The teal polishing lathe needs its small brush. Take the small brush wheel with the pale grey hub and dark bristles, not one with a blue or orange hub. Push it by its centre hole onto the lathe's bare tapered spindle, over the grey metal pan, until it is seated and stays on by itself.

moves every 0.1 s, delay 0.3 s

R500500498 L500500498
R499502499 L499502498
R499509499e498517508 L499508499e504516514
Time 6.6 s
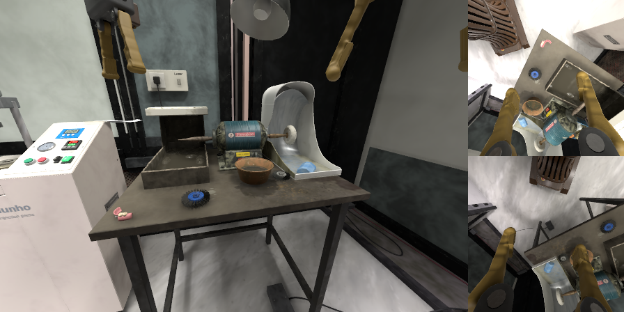C518 R546493300500600500416500555100e586439234 L444487339499600498416500555100e470407269

R499518498e498526508 L499518499e504525514
R499528498e498535508 L499528499e504533515
R499532498e499539508 L499533499e504536515
R499532499e499539508 L499532499e505536514
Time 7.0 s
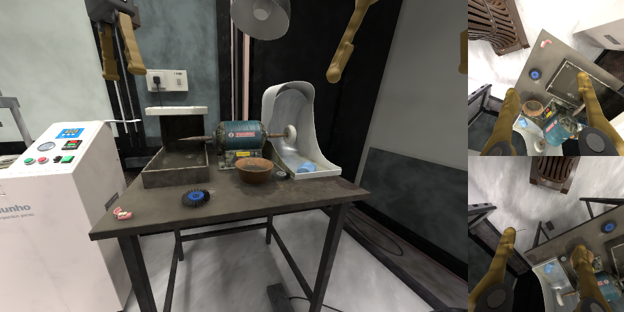C518 R546495300500600500416500555100e586440234 L444489339499600498416500555100e470409270

R499530499e498538508 L499530499e505536514
R499528498e498537508 L499528499e505536513
R499524498e497536507 L499524498e505535511
R499516498e497529507 Le504529511
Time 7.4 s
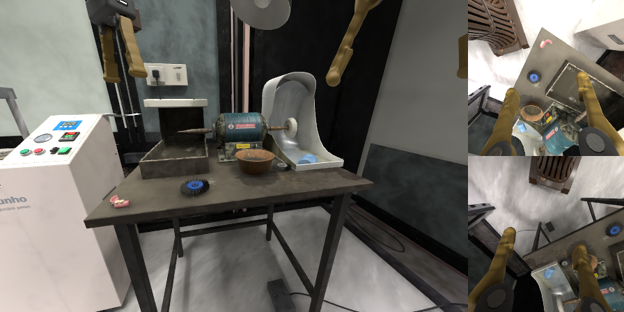C519 R546496302500600500416500555100e586441236 L444490341499600498416500555100e469409272

L499507499
hold
hold
hold
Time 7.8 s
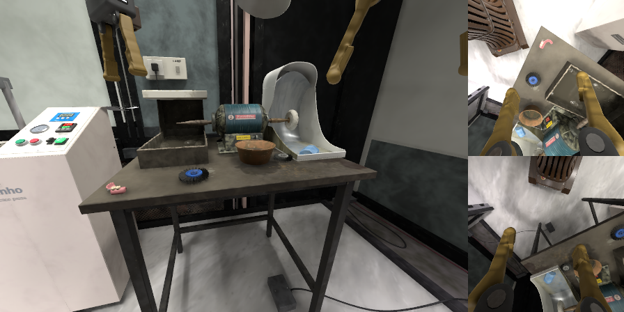C519 R546495300500600500417500556100e585441234 L445489340499600498417500556100e470410271

L505502501500502499500
L514504504501504498494
L529508510502507497500
L543511515503511496493
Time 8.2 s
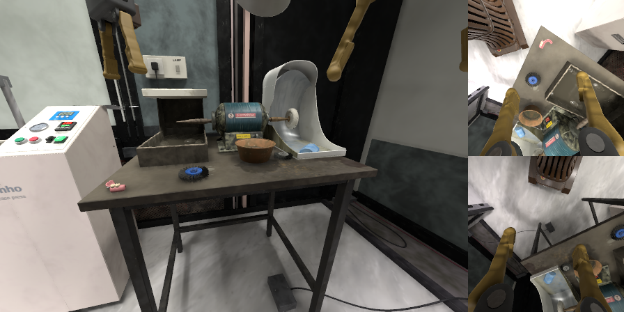C519 R542493298500600500417500556100e581439233 L441486338499600498417500556100e465407269

L556514520504514495500e517516521
L564516524504516494496e518518524
L569518525504517493500e518520528
L571519525504517492500e517522530
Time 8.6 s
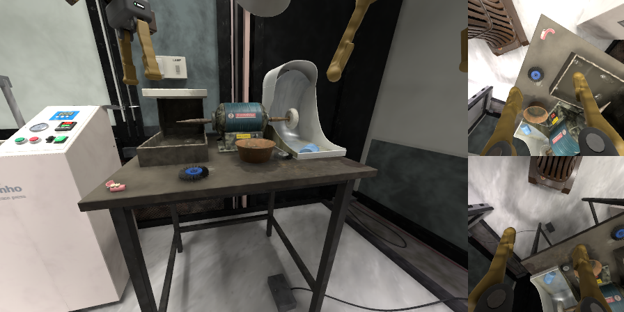C519 R542493298500600500417500556100e581439233 L452489343503600500423502564089e467408270

L571519525505518492500
L571519525505518492500
L571520526505518492500
L571521526505518492500
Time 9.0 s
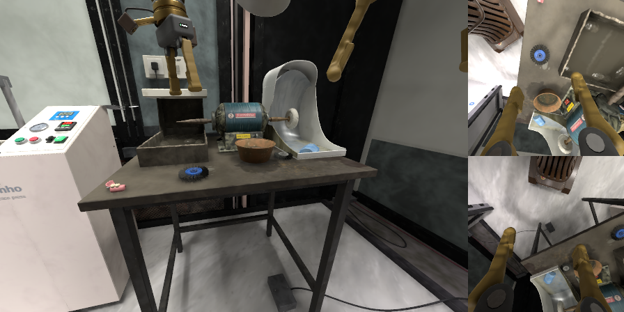C519 R542493298500600500417500556100e581439232 L473495351510599503436504577085e472412275

L571522525505518492500e518538541
L571522525505517492500e520543541
L570523524505517492500
L569524524505517492500
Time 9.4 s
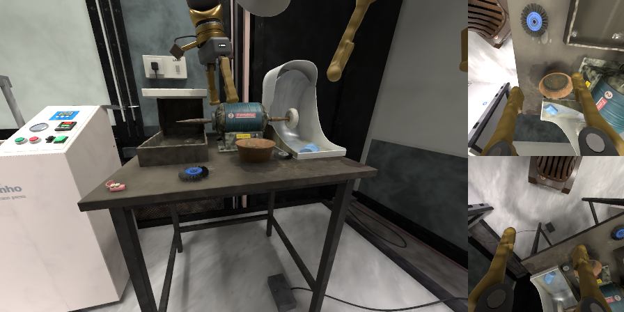C519 R542493298500600500417500556100e581439232 L495502359518598505452505588085e475419283

L567526523505518492500
L566527522505518492500
L562527520504517493500
L556526518504515493500
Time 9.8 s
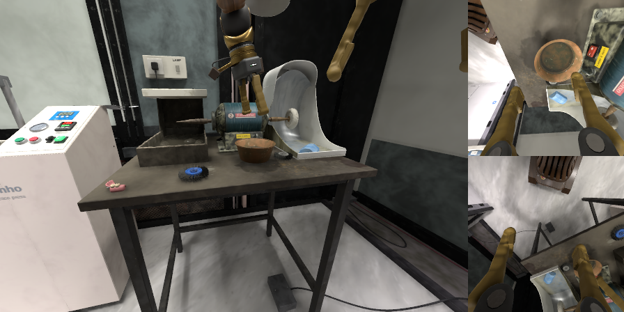C519 R542493298500600500417500556100e581439232 L517509367526596505469504595085e480429292

L543522513503512494500
L530517508503509495500
L516510502
hold
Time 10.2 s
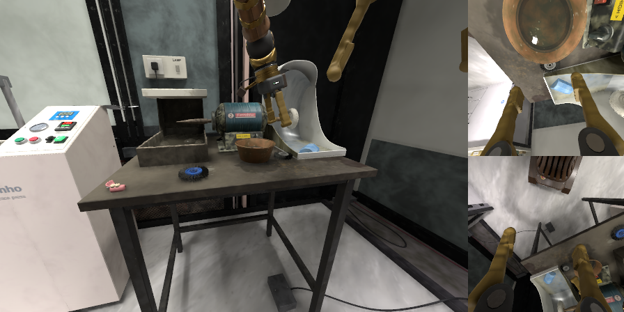C519 R542493298500600500417500556100e581439232 L536517373533594503486502599085e484445302

hold
hold
hold
hold
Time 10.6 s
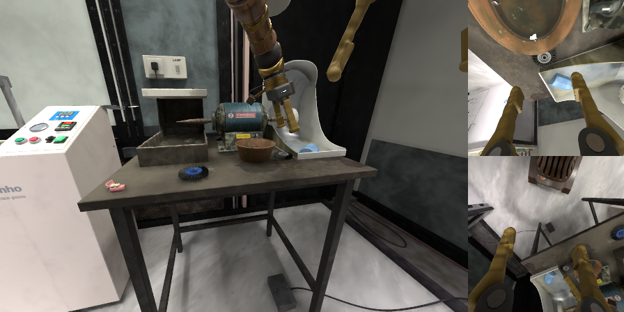C519 R542493298500600500417500556100e581439232 L540520375535594503491501600085e484451305

hold
hold
hold
L497498495
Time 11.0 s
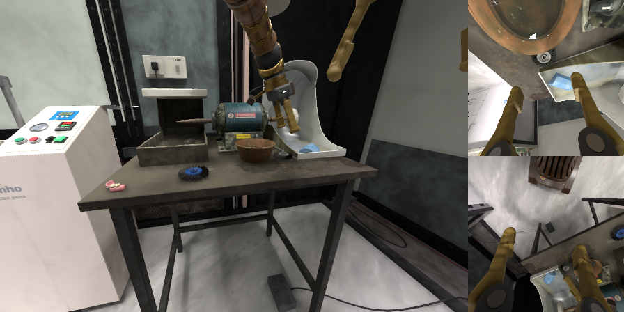C519 R542493298500600500417500556100e581439232 L540520375535593503491500600085e484451305

hold
hold
hold
hold
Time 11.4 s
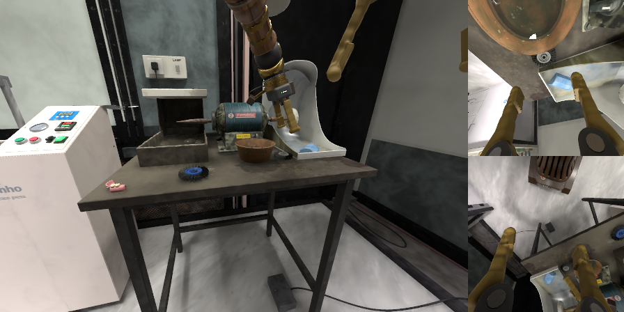C519 R542493298500600500417500556100e581439233 L540520375536593503491500600085e484451305

L497505495
L496513496
L496526497
L496537498501500500497
